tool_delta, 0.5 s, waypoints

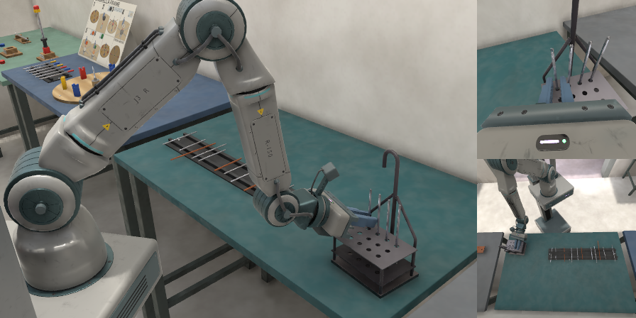R 220 625 899, 84 44 33, 36 0 -93, 13. Base. Camera 1522, -3 46 89, 100 7 0

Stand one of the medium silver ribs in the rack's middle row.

R500491466504495484500 B500500500
